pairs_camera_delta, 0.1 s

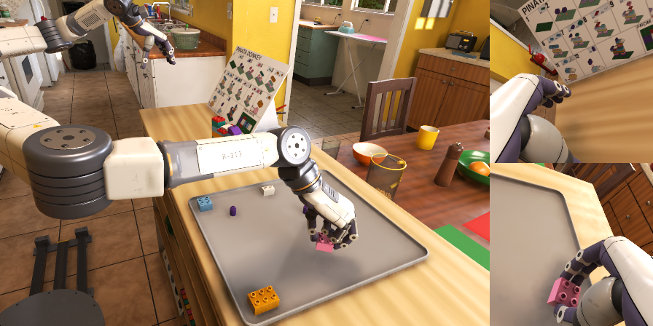R 164 152 623, -4 86 50, 96 17 -21, 27, tips 15 25 125, 24 66 126, 6 67 125, -10 41 58, -21 40 53. L -301 -348 1075, -4 87 50, -69 33 -64, 96, tips 15 12 123, 21 -106 124, 4 -106 125, -13 -107 122, -28 -104 102. Camera 495, 4 -87 -50

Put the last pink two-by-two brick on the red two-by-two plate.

R: position x=-16 y=-52 z=+10 rotation rx=+0.2 ry=-4.6 rz=-2.6 grip=-15 thumb thumb_x=+1 thumb_y=+15 thumb_z=-4 index index_x=-1 index_y=-10 index_z=-2 middle middle_x=+0 middle_y=-6 middle_z=-3 ring ring_x=+0 ring_y=+1 ring_z=-1 little little_x=+0 little_y=+0 little_z=-1 | L: position x=+0 y=+0 z=+0
